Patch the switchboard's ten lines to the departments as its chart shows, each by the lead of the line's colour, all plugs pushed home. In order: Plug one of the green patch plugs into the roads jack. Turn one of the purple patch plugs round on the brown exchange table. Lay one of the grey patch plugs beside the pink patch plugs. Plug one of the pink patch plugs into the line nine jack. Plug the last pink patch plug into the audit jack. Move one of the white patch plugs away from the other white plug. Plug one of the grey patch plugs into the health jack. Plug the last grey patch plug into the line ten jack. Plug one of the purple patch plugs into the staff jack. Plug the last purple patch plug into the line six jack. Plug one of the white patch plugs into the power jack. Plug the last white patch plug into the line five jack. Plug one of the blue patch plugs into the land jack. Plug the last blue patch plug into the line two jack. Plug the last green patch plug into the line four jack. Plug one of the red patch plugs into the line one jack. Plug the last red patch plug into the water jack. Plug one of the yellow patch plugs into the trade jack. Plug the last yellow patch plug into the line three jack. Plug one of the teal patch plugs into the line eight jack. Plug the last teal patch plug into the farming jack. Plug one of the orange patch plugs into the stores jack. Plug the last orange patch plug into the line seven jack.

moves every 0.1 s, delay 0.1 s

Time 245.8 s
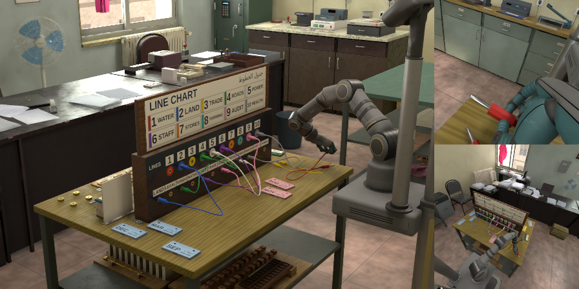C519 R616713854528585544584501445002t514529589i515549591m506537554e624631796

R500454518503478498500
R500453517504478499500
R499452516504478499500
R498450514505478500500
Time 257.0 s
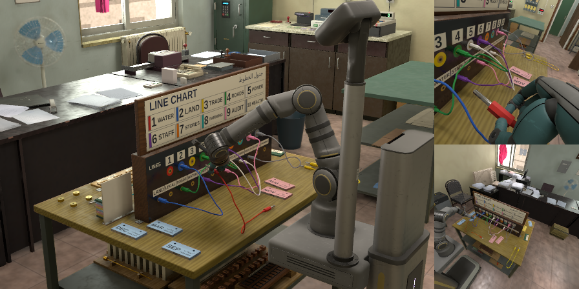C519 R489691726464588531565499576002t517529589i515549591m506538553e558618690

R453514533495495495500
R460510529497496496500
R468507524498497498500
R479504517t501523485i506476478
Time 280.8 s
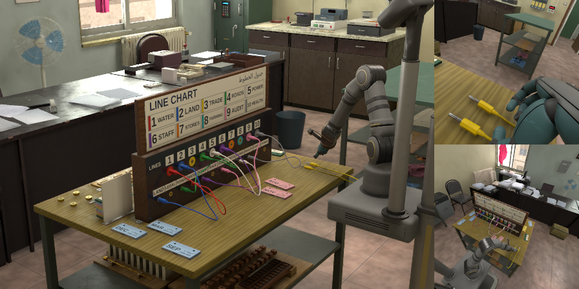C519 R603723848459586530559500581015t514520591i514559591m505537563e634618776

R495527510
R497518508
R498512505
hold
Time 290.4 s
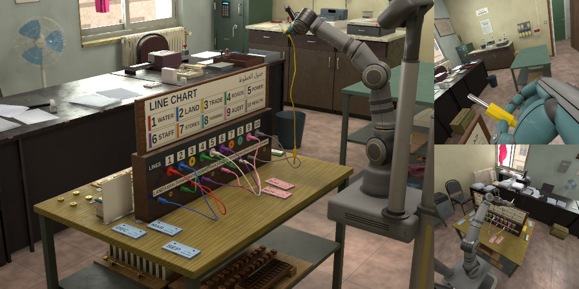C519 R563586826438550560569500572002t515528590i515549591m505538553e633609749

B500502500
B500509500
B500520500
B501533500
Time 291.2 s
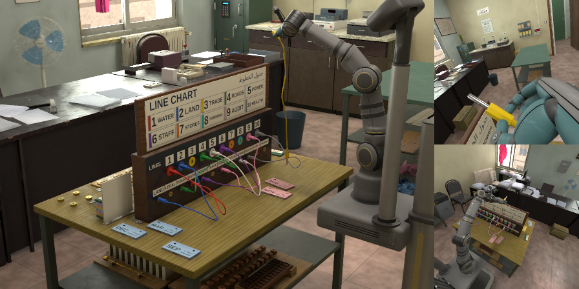C519 R548586807438550560569500572002t515528590i515549591m505538553e617609730

B501569500
Rt504524483i507475478 B501570500
B501570500
B501567500
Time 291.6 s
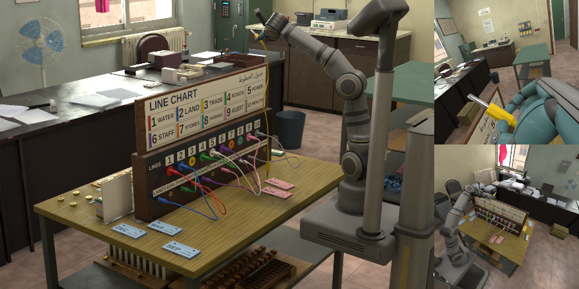C519 R529586785438550560569500572002t515528590i515549591m505538553e599609708

B501562500
B501554500
B501546500
B501536500
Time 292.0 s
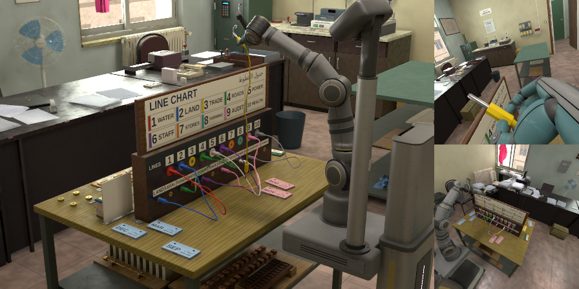C519 R514586767438550560569500572002t515528590i515549591m505538553e585609690

B501525500
B500513500
hold
hold
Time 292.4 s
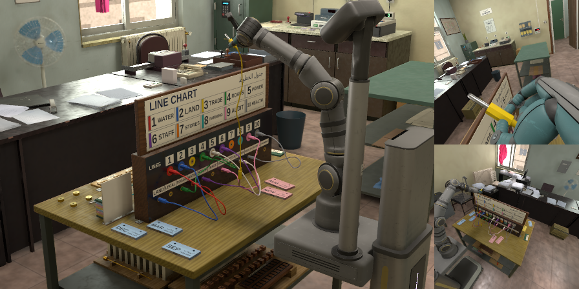C519 R510586762438550560569500572002t515528590i515549591m505538553e580609685

hold
hold
hold
hold
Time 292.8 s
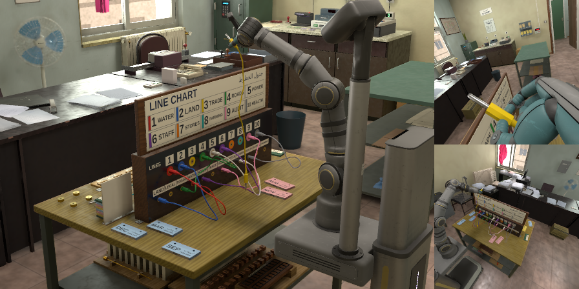C519 R510586762438550560569500572002t515528590i515549591m505538553e580609685

hold
hold
R499502501
R499505502
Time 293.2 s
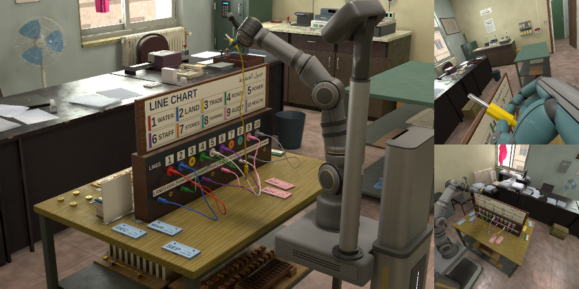C519 R510586762438550560569500572002t515528590i515549591m505538553e580609685

R498510502
R497514503
R495519503
R495523504500501500500
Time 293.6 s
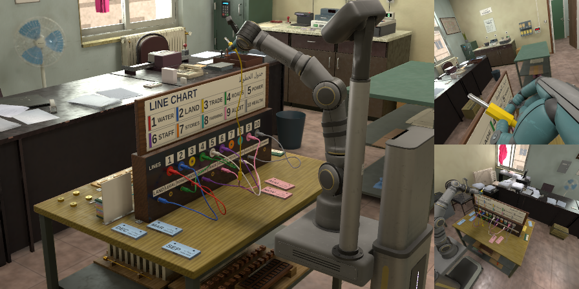C519 R509591762438550560569500572002t515528590i515549591m505538553e582608684

R495525504
R495526504
R496527503
R498527503
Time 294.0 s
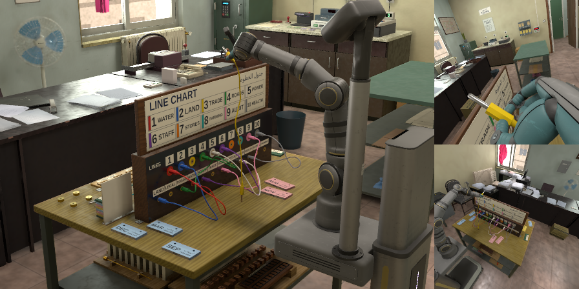C519 R507600763438550561570500571002t515528590i515549591m505538553e583608681

R502528501
R506529499499501499500
R513531496498501499500
R520533493497502498500
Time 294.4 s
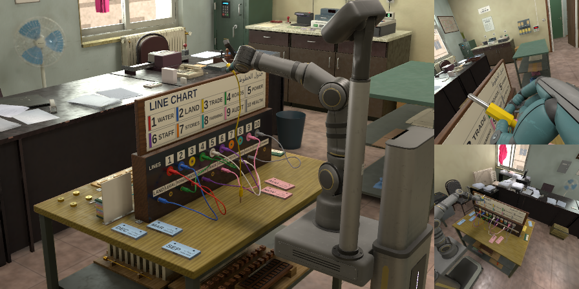C519 R509611763439551561570500571002t515528590i515549591m505538553e586608677

R529535489496502497500
R535538487495503495500
R539540487494504495500
R540541489494504494500
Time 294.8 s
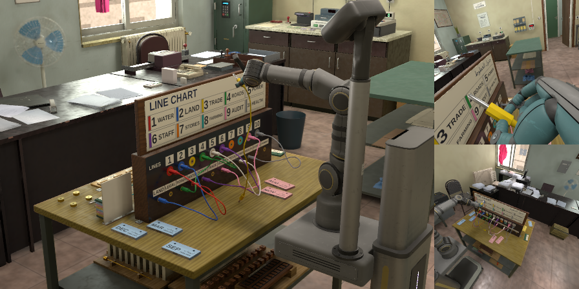C519 R521624759443556560573500569002t515528590i515549591m505538553e593608667

R539543493493504494500
R538546497493504494500
R536549502492504494500
R534552507492504494500e502502492
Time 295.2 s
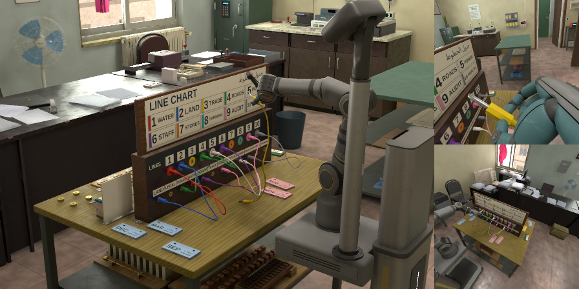C519 R535641757450565558576500565002t515528590i515549591m505538553e598610660

R530554509492503493500
R524556510492502493500
R515557508492501493500
R506558507492499493500
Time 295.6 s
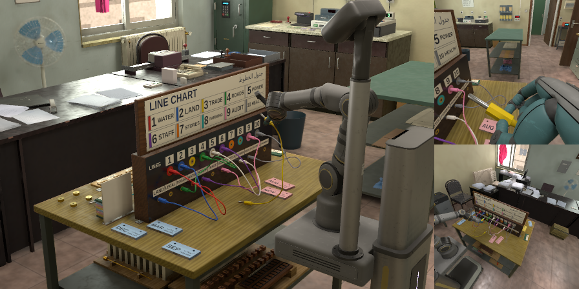C519 R544661759457574552578500563002t515528590i515549591m505538553e597610661

R495560506492497493500
R487560505492495494500
R480559507492494495500
R476557510491493496500
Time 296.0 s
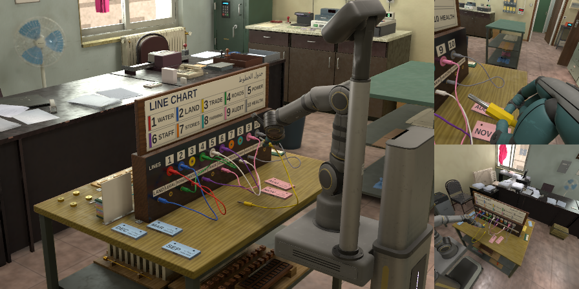C519 R541682761461582543574500567002t515528590i515549591m505538553e589608673

R471555514489492497500
R467551518487491498500
R463546522487491499500
R461541525488491500500
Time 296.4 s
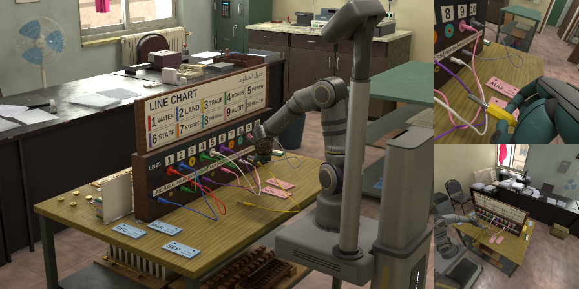C519 R530702766461588526567508573002t515528590i515549591m505538553e579611694

R460535527490492500500
R461529529492494500500
R462522530495496501500
R464517530497498501500
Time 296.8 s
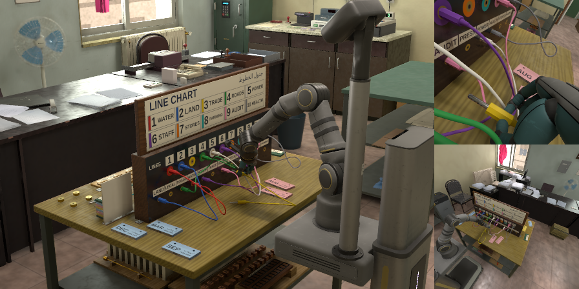C519 R516714775459590513562516577002t515528590i515549591m505538553e570620710

R468512528t504526481i507474478
R474511526
R482510522
R489509517
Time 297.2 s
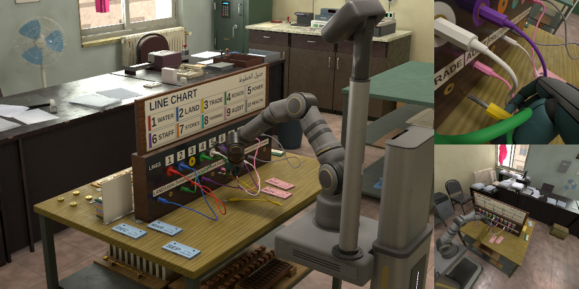C519 R506718785459590512561518577002t515529590i515549591m505538553e564630719

R496506512
R500504507
R502503504
hold
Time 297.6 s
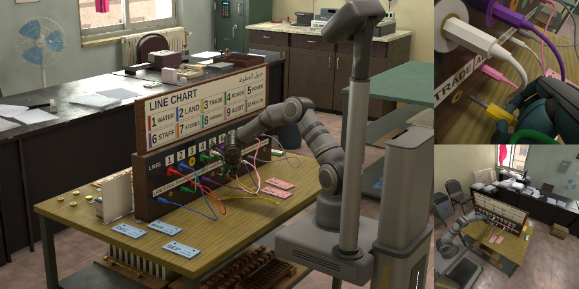C519 R505720788459590512561517578002t515529590i515549591m505538553e563632721

hold
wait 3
R496500497499499499500
R493500495499498499500
R492500496
